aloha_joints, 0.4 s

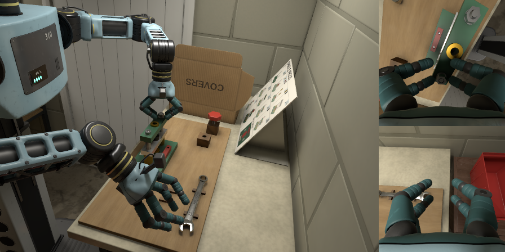R joints 91 74 -110 128 -153 59 -6, 530 -288 992, 76 -9 -65, -12 -99 0, 35, tips 19 -25 131, 19 26 131, -19 26 131, -19 -25 131. L joints 85 41 -87 112 -93 81 -97, 432 79 993, 3 -17 -99, -98 -21 0, 25, tips 19 21 109, 19 -20 109, -19 -20 109, -19 20 109. Torso joints 740. Base. Camera 563 -669 1443, -4 85 -52, 99 9 7
[1.481, 0.716, -1.524, 1.953, -1.616, 1.414, -1.701, 0.22, 0.019, 0.021, 0.109, 0.019, -0.020, 0.109, -0.019, -0.020, 0.109, -0.019, 0.020, 0.109, 1.594, 1.296, -1.924, 2.233, -2.678, 1.026, -0.108, 0.31, 0.019, -0.025, 0.131, 0.019, 0.026, 0.131, -0.019, 0.026, 0.131, -0.019, -0.025, 0.131, 0.740, 0.000, 0.000, 0.000]

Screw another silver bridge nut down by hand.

[1.501, 0.694, -1.550, 1.988, -1.782, 1.483, -0.506, 0.22, 0.019, 0.021, 0.109, 0.019, -0.021, 0.109, -0.019, -0.020, 0.109, -0.019, 0.021, 0.109, 1.593, 1.295, -1.925, 2.232, -2.679, 1.025, -0.108, 0.31, 0.019, -0.026, 0.131, 0.019, 0.027, 0.131, -0.019, 0.027, 0.132, -0.019, -0.025, 0.131, 0.740, 0.000, 0.000, 0.000]
